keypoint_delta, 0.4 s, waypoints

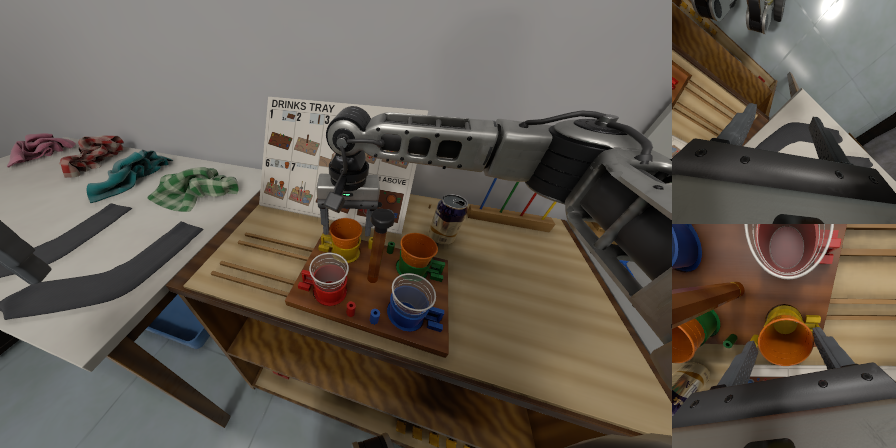R 23 346 379, 1 100 3, -100 1 7, 78. L -360 202 148, 0 100 0, -98 0 -22, 75. Base. Head -13 41. Camera 445, 0 66 75, 100 0 0

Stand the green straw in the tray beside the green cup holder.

R525430506495499502510499510 L500500500 B500500500
